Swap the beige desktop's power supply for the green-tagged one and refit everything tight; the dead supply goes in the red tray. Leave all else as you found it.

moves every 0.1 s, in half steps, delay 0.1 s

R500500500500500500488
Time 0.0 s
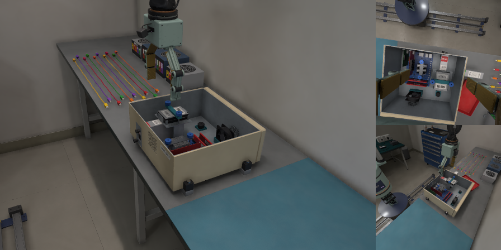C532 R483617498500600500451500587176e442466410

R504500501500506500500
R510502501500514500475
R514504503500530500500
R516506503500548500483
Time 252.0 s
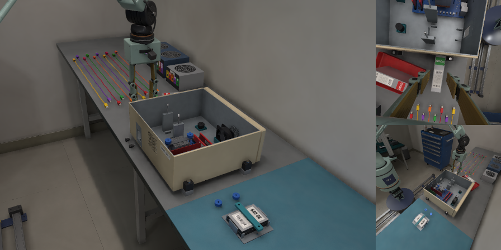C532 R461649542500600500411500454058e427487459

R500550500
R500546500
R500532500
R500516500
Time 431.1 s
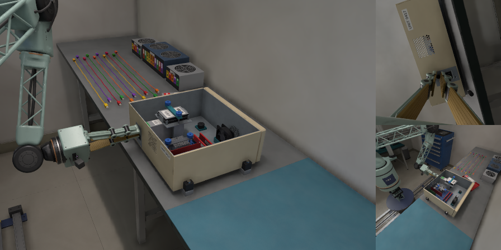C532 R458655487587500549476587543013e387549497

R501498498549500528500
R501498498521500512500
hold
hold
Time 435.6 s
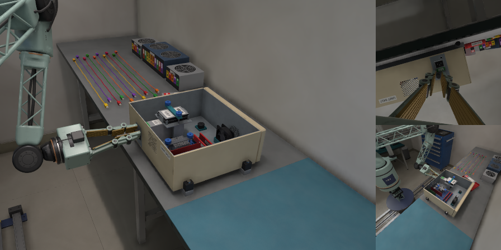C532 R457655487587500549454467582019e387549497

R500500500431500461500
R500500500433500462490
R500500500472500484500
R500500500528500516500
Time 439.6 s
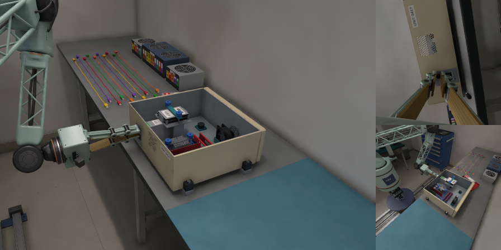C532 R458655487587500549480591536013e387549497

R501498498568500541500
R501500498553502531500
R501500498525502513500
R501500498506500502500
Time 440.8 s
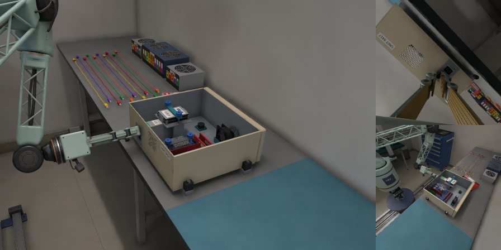C532 R458655487587500549461561569013e387549497

R501500498442500467500
R500500500433500462500
R500498500431500461500
R500500500429500460500
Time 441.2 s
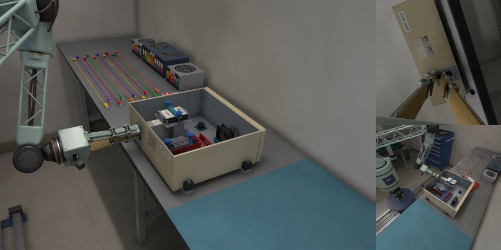C532 R458655487587500549480591536019e387549497

R500500500431500461500
R500500500431500461500
R500500500429500460500
R500500500429500460500
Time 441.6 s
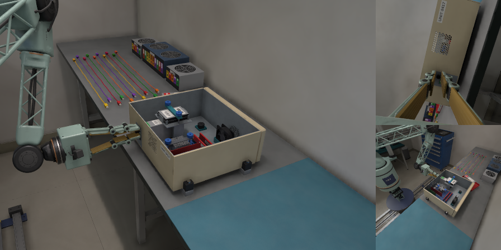C532 R458655487587500549509598484019e387549497

R500500500431500461500
R500500500431500461500
R500500500431500461500
R500500500431498461500
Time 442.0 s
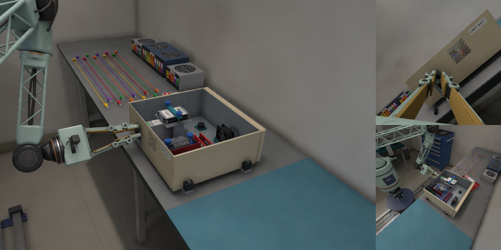C532 R458655487587500549534570438019e387548497

R500500500431498461500
R500500500429500460500
R500500500429500460500
R500500500431500461500
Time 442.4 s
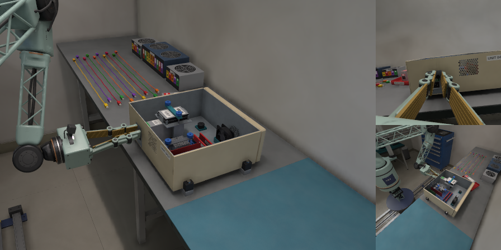C532 R458655487587501549548517414019e387548497

R500500500431500461500
R499500502431500461500
R500500500431498461500
R500500500431498461500
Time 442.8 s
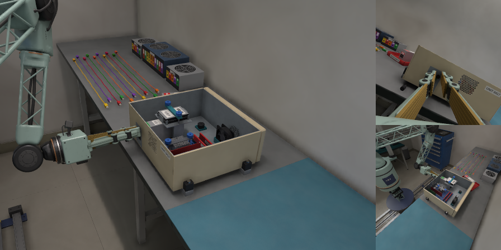C532 R458655487587500549544459421019e387548497

R500500500429500460500
R500500500430500458500
R500500500431500461500
R500500500431500461500
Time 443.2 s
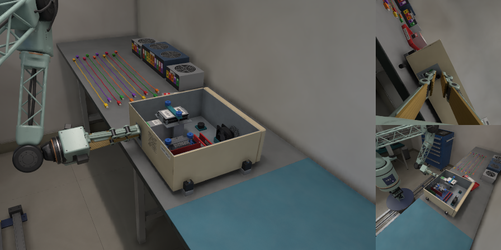C532 R458655487587500549525414456019e387549497

R500498500431500461500
R500500500431498461500
R500500500431498461500
R500500500429500460500
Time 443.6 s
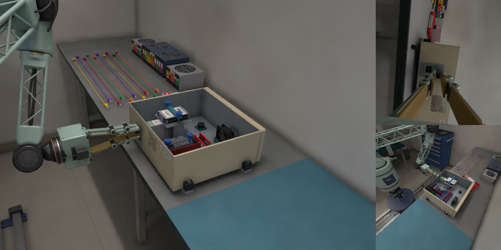C532 R458655487587500549497400506019e387548497

R500500500431500461500
R500500500431500461500
R500500500429500460500
R500500500431500461500
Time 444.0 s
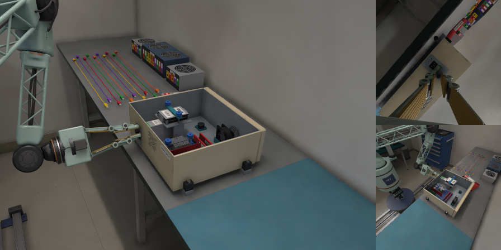C532 R458655487587500549470422555019e387548497

R500500500431500461500
R500500500431500461500
R500500500431500461500
R500500500429500460500
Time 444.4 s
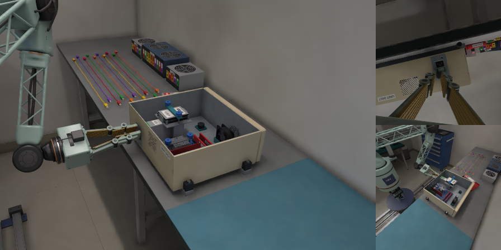C532 R458655487587500549453471584019e387548497

R500500500429500460500
R500500500440498466490
R500500500489500494500
R500500500543500524500
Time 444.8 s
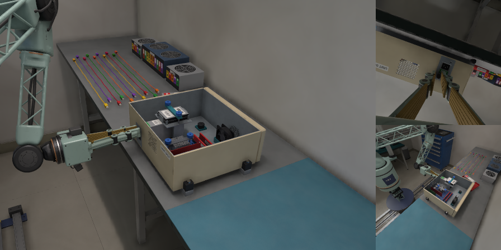C532 R458655487587501549452522585019e387548497

R500500500568500537500
R501500498571500540500
R501500498570500542500
R501500498570500542500
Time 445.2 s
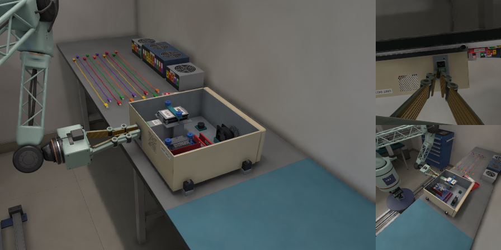C532 R458655487587500549453468582013e388549497

R500500500571500540490
R500500500571502540500
R500500500569502539500
R500500500569500539500
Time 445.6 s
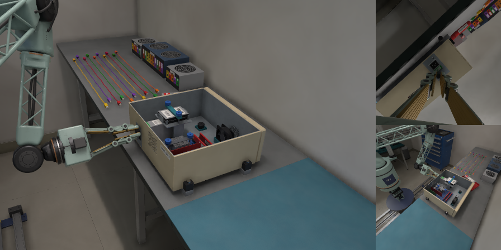C532 R458655487587500549471419552013e387549497

R500500500569498539500
R500500500569500539500
R500500500571502540500
R500500500571500540500
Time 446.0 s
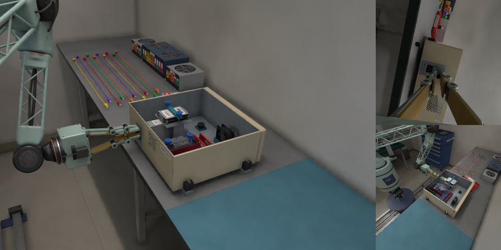C532 R458655487587500549498400503013e388549497

R500498500569498539500
R500498500569500539500
R500498500571502540500
R500498500571500540500
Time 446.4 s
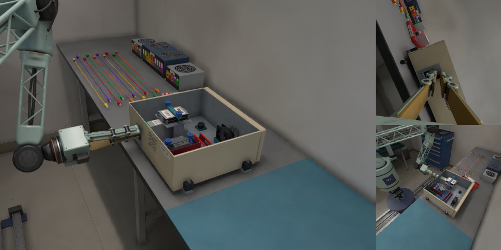C532 R458655487587500548527416452013e387548497

R500498500569498539500
R500498500569500539500
R500498500569502539500
R501498498569500539500
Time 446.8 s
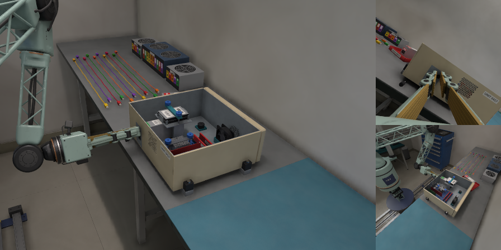C532 R458655487587501549545462419013e387548497

R501498498571500538500
R501498498571500538500
R501498498569502539500
R501498498569500539500
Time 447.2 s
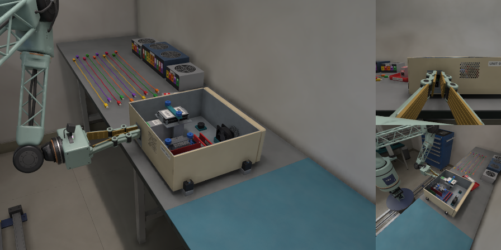C532 R458655487587500549548522415013e388549497

R501498498569500539500
R501498498571502540500
R501498498571502540500
R501498498569502539500
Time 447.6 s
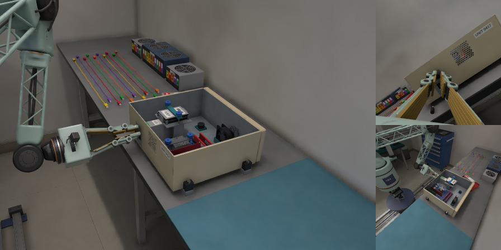C532 R458655488587501549533574441013e388548497

R501498498570500537500
R501498498569500539500
R501498498571502540500
R501498498571502540500
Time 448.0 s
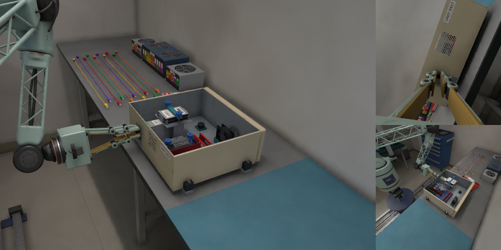C532 R458655488587500550507599487013e388549497

R501500498569502539500
R501500498569500539500
R501500498569500539500
R501500498569500539500
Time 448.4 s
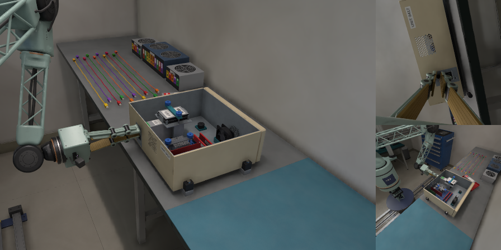C532 R458655488587500549478590539013e388548497

R501500498567502538500
R501500498546500527500
R501500498519500511500
hold
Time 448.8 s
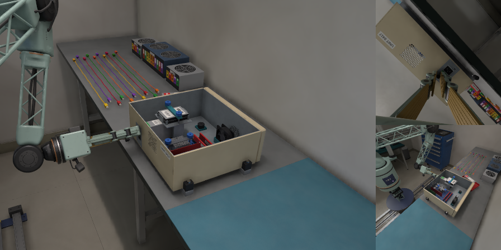C532 R458655487587500549461560570013e387548497

hold
R501500498470500483510
R503500499440500466506
R503500499427500460500
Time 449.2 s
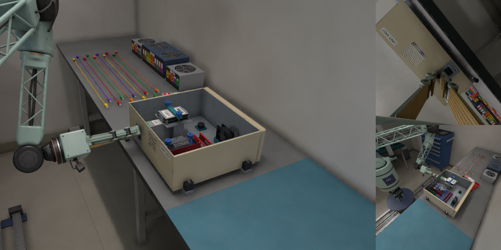C532 R458655487587500549466572560021e388549497

R500500500429500460500
R500500500431500461500
R499500502431500461500
R500500500429500460500
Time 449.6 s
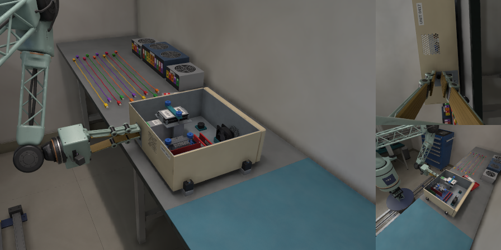C532 R458655487587500549492599513019e388548497

R500500500429500460500
R500500500431500461500
R500500500431500461500
R500500500431500461500
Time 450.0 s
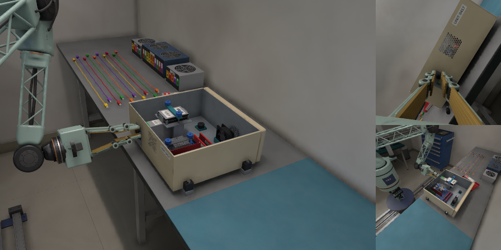C532 R458655487587500549521590462019e388548497

R500500500429498460500
R500500500429498460500
R500500500431500461500
R500500500431500461500
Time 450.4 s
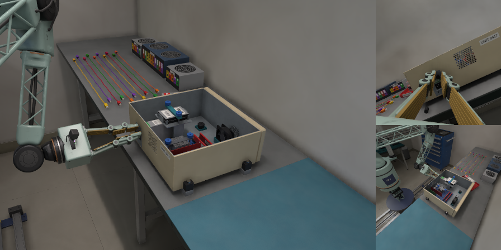C532 R458655487587500549543549424019e388548497

R500500500431500461500
R500500500429500460500
R500500500430500458500
R500500500431498461500
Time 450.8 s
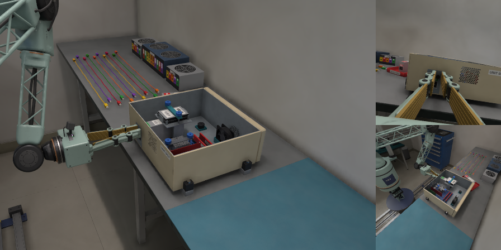C532 R458655487587500549549490413019e388548497

R500500500431498461500
R500498500431500461500
R500502500429500460500
R500500500429500460500
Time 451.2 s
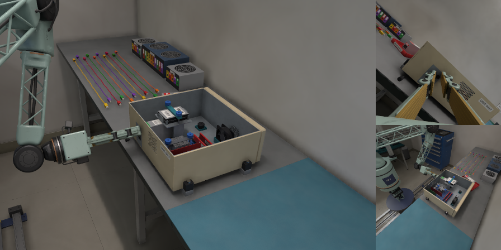C532 R458655487587500549538436433019e388548497

R500500500431500461500
R500500500431500461500
R500500500431500461500
R500500500431498461500
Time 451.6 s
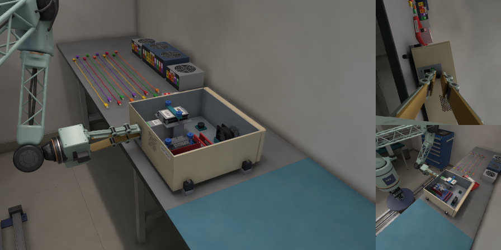C532 R458655487587500549513403477019e388548497

R500500500431498461500
R500500500429500460500
R500500500429500460500
R500500500431500461500
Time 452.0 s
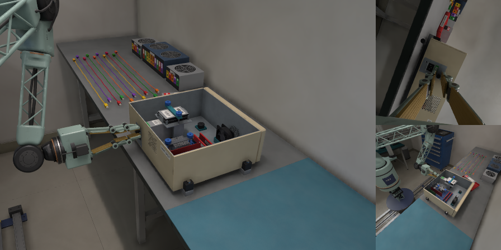C532 R458655487587500549484406530019e388548497

R500500500431500461500
R499500502431500461500
R500500500431500461500
R500500500431500461500
